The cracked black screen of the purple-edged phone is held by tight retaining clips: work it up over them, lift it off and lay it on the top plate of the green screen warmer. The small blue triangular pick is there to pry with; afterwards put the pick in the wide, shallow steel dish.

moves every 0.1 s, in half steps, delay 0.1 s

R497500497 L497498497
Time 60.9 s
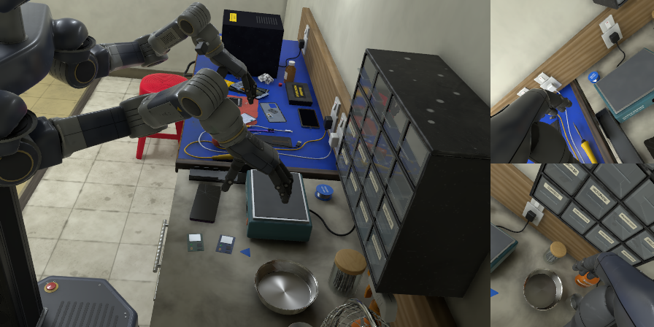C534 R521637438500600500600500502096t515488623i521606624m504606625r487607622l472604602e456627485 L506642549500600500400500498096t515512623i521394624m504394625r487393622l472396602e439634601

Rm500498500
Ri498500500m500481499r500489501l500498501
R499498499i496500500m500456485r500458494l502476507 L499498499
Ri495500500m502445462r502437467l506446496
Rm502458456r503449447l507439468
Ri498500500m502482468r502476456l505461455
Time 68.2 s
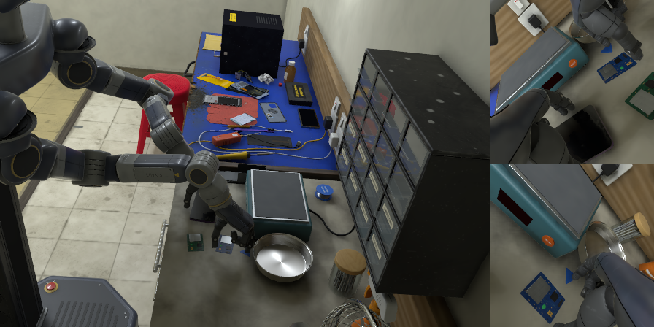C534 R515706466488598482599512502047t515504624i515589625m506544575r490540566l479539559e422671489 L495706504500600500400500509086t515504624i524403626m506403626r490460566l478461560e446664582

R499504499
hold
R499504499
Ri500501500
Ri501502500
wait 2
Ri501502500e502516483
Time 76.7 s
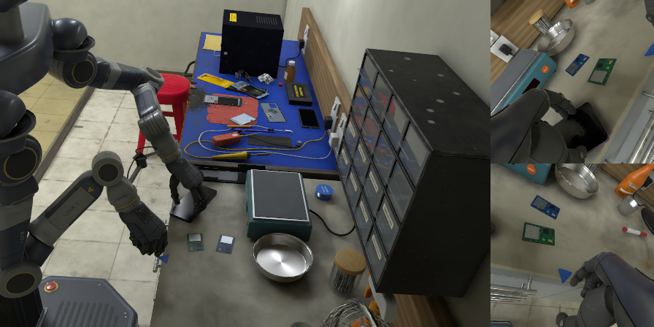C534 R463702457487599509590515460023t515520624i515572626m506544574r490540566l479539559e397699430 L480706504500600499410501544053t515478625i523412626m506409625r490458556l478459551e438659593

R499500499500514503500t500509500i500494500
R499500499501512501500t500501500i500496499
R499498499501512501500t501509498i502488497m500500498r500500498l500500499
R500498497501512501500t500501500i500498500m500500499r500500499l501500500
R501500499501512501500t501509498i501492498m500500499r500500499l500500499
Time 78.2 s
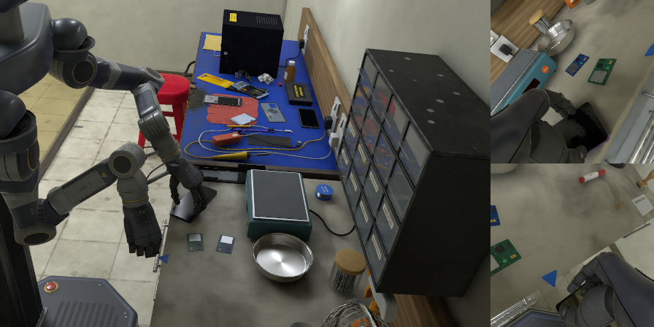C534 R464701456493596528536529411009t515529624i516563625m506544574r490540566l478539560e394690470 L480706504500600499410501544053t514478625i523412626m506409625r490458556l478459551e438659593

R500498492510576507500e513402631
R497504492516576501500e514394613
R493510493521574492500e508388593
R489514495524572487500e500412564
R486518495527572484500e494446533
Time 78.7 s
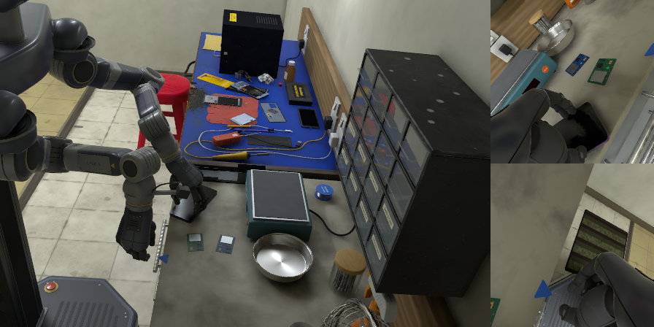C534 R464703455520589541472546416009t515529624i516563625m506544574r490540566l478539560e396663498 L480706504500600499410501545053t515478625i524412626m506409625r490458556l478459551e438659593

R484520496528570482500e488464519
R486520497526570481500
R489520500526568481500
R492518500525564482500
R501514501519552485500
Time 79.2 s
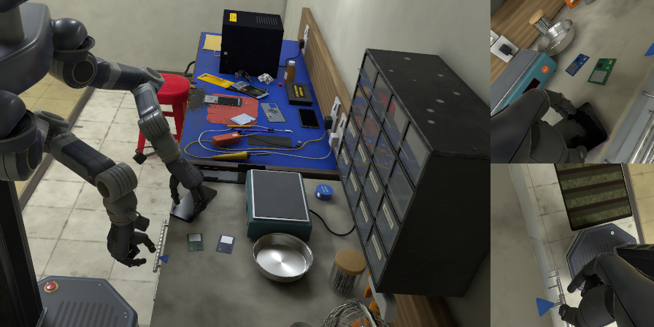C534 R462708454561571536441570461009t515529624i516563625m506544574r490540566l478539560e392652502 L480706504500600499410501544053t514478625i524412626m506409625r490458556l478459551e438659593

R513510507512536487500
R521506509507524487500
R526504508504520490500
R521504507504514493500
R514502505503510494500
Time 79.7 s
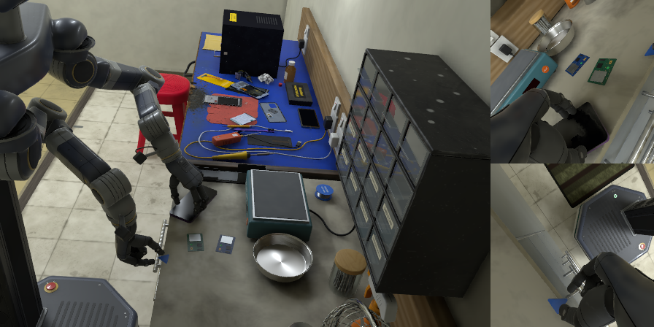C534 R468710456575562524441579481009t515529624i516563625m506544574r490540566l478539560e391648504 L480706504500600499410501545053t514478625i524412626m506409625r490458556l478459551e438659593

R507500501
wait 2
Rt500502500i499500500
Rt500506500i500496500
R499500499
Rt500505500i501496500
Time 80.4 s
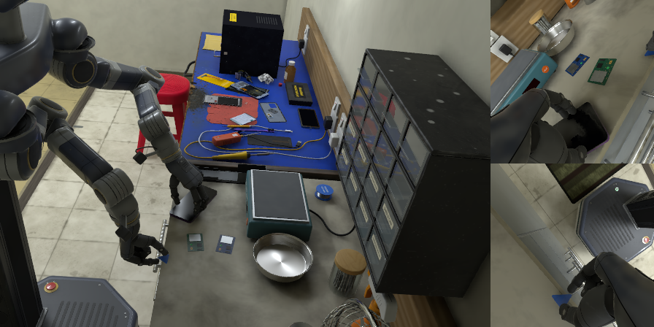C534 R470710456576561522442579483005t515532625i515562625m506544574r490540566l478539560e391647504 L480706504500600499410501544053t514478625i524412626m506409625r490458556l478459551e438659593

Rt500505500i501496500
Ri500496500
R499500499t500505500i500496500
Rt499505500i500496500
Rt500505500i501496500
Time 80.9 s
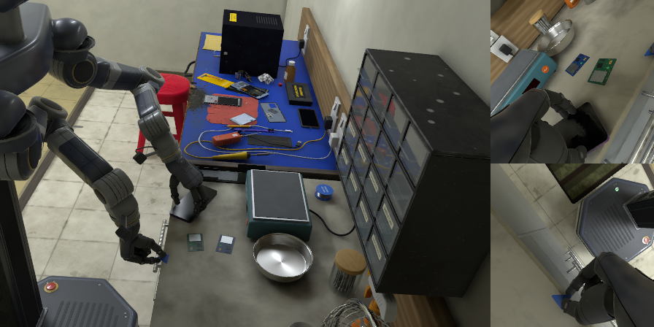C534 R470710457576561522442579483000t515539625i516556625m506544574r490540566l478539560e391647504 L480706504500600499410501544053t514478625i524412626m506409625r490458556l478459551e438659593

Rt500503499i500498499
Rt501507497i501494498m500500498r500500498l501500498
Rt501510496i501492497m500500497r500500497
Rm500500497l501500497
Rm500500497r500500497l501500497
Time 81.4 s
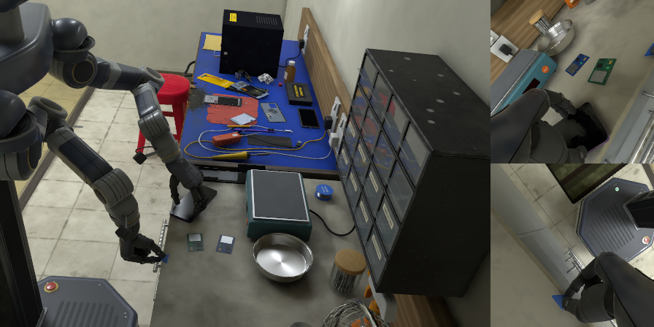C534 R470710457576561522442580483000t515541624i516554625m506544572r490540564l479539558e390647504 L480706504500600499410501545053t514478625i524412626m506409625r490458556l478459551e438659593

Rm500500497r500500497
Rm500500497r500500497l500500498
Rm500500497r500500497l500500498
hold
Rm500500497r500501497l500501498
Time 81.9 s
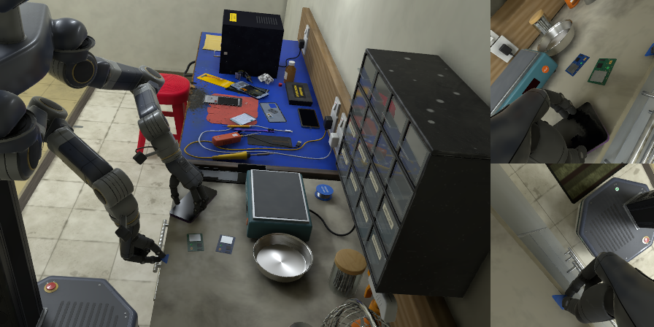C534 R470710457576561522442580483000t515541624i516554625m506544568r490540560l479539554e390647504 L480706504500600499410501544053t514478625i524412626m506409625r490458556l478459551e438659593

hold
Rm500500497l500501498
hold
Rm500501498r499501499l500501499
hold
hold
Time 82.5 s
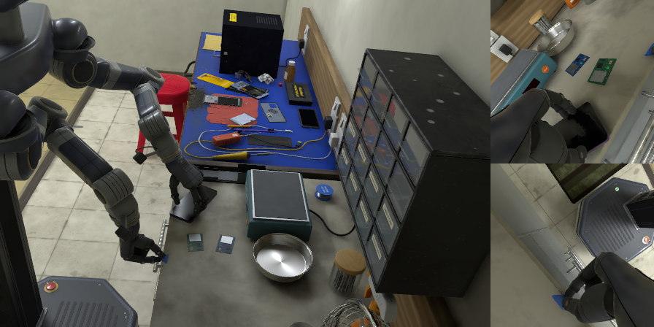C534 R470710457576561522442580483000t515541624i516554625m506545563r490541557l478541552e390647504 L480706504500600499410501545053t514478625i524412626m506409625r490458556l478459551e438659593

Rt502512496i502490496r500502499
R499496499t503522491i504481491m500500501r500501500
R496490499501500496500t504530485i505473486
R494488500504498490500t504529485i505474486
R494484503507494481500m500500499r500501499e473494496
R493482507509492476500e469486498
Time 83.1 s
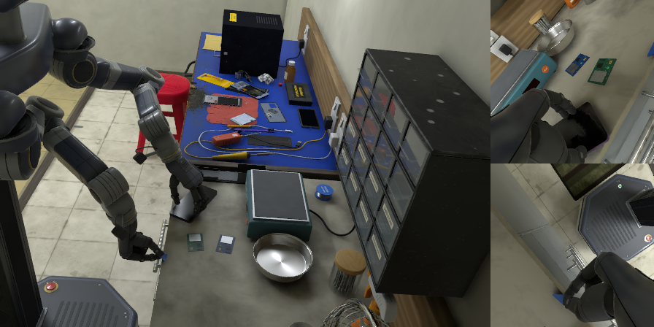C534 R469707457580554526449584484000t515543623i517553625m506545564r490542557l478541552e387646503 L480706504500600499410501545053t514478625i524412626m506409625r490458556l478459551e438659593

R491486524512490476500i505473485e470472499
R490490543515486478500e472466501
R489494561518482484500e487450507
R486500575520480491500e503436514
R488502582520480494500e514434514
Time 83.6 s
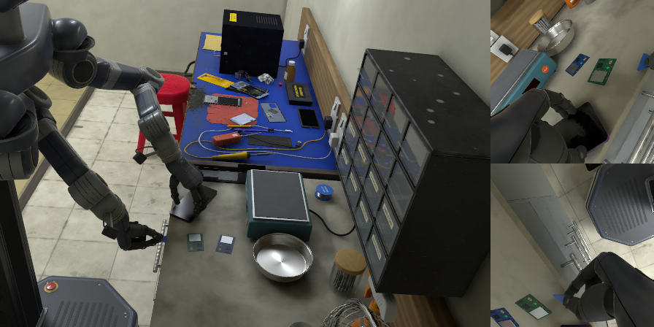C534 R467704472583535544465593492000t515543624i517553625m506545563r490543556l478541551e382635505 L480706504500600499410501544053t514478625i524412626m506409625r490458556l478459551e438659593

R488502582520478491500e523442511
R488502582520478491500
R489502581518478493500
R488504574517482494500e490498496
R490508562514486494500e496498499
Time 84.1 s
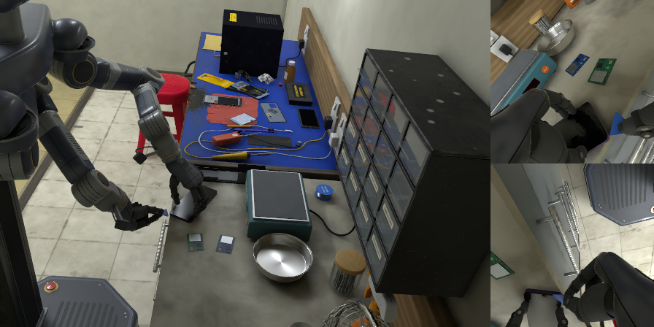C534 R463705495574520564473596502000t515543624i517553625m506545563r490543556l478541551e382627506 L480706504500600499410501544053t514478625i524412626m506409625r490458556l478459551e438659593

R495512545508490497500t505528486l500500499e503502500
R498516531504494498500e510496504
R499518524
R499518518
R497512511
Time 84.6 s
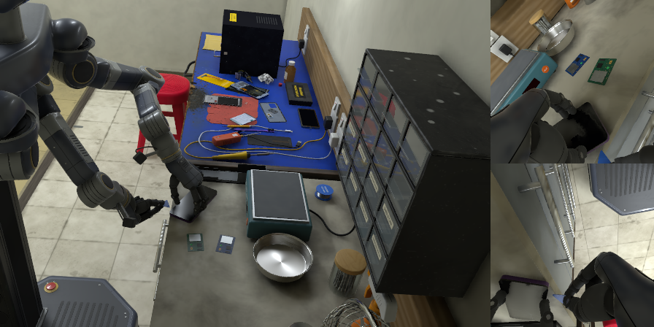C534 R463709504572515568475597505000t515543624i517553625m506545563r490543556l478541551e383627506 L480706504500600499410501544053t514478625i524412626m506409625r490458556l478459551e438659593

R499506507
hold
Rt506528486
hold
hold
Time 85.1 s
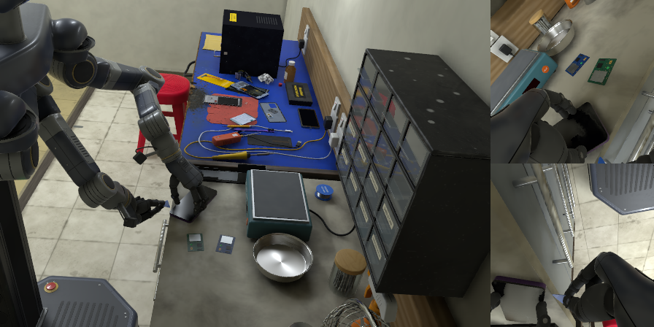C534 R463710506572516568474597505000t515543624i517553625m506545563r490543556l478541551e383627506 L480706504500600499410501544053t514478625i524412626m506409625r490458556l478459551e438659593

hold
R500502494496494490500 L500504500501500501500
R503504491491488480500e487522496
R504506490488484475500e499520499
R505508489485482472500e507516501
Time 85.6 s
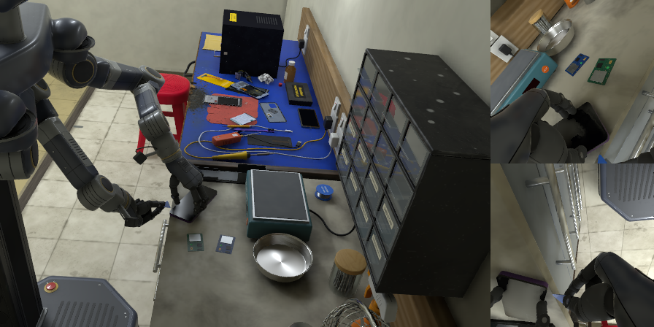C534 R464710505568511573486599498000t515543624i517553625m506545563r490543556l478541551e382630505 L480706504500600499411501545053t514478625i524412626m506409625r490458556l478459551e438659593

R505508486485482472500e506522500
R507504487487484473500e506524497
R505502491493490482500e504516498
R506500494497496492500e503514497
R503500494
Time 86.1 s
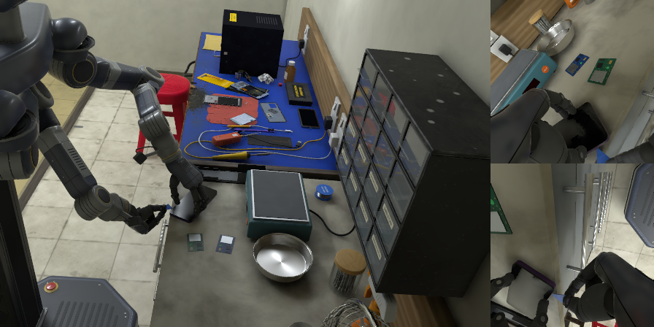C534 R465712503560506580506599487000t515543624i517553625m506545563r490543556l478541551e383635505 L480706504500600499411501545053t515478625i524412626m506409625r490458556l478459551e438659593

R501498496
R503496497
R503496497
R500496497t507528486i505474486 L499504499
R500494497
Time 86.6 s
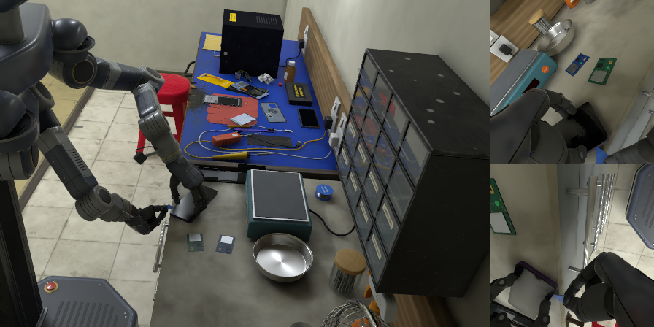C534 R466711502560507580506599487000t515543624i517553625m506545563r490543556l478541551e383635505 L481706504500600499410501545053t515478625i524411626m506409625r490458556l478459551e438659593

hold
R500494497
L499504499
R501494499
hold
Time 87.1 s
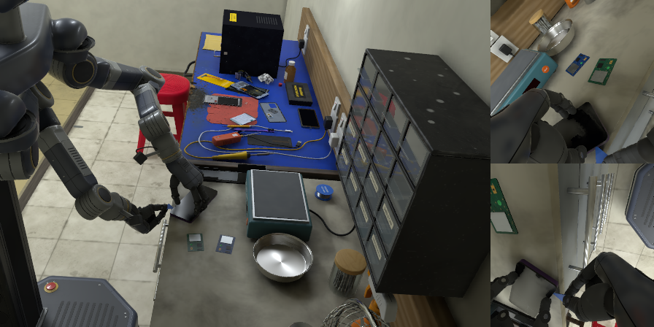C534 R466710502560507580506599487000t516543624i517553625m506545563r490543556l478541551e383635505 L481706504500600499410501544053t515478625i523411626m506409625r490458556l478459551e438659593

R501494496
L499504499503500503500
R501496499
L497506500501500501500
hold
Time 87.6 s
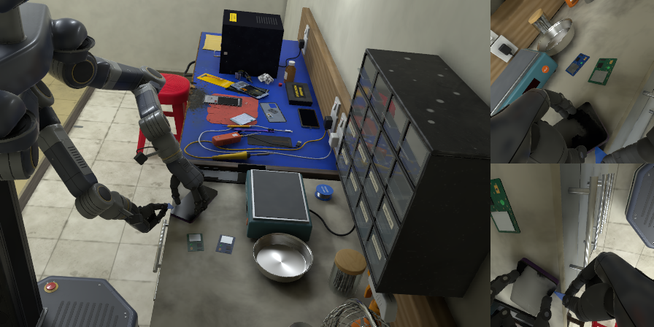C534 R466709502560507580506599487000t516543624i517553625m506545563r490543556l478541551e383634505 L481706504500600500410500544053t515477625i523411626m506409625r490458556l478459551e439659593

hold
R503496497
R504496496 L496508499
hold
R504498496 L494508500
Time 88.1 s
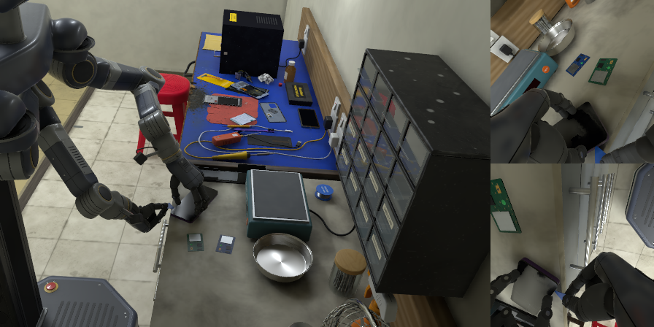C534 R466709502560507580506599487000t516543624i517553625m506545563r490543556l478541551e383634505 L481706504501600500410501544053t514477624i523411626m506408625r490458556l478459551e438659593

R506498494
R507498496 L494508500
R507498496
R507498496
hold
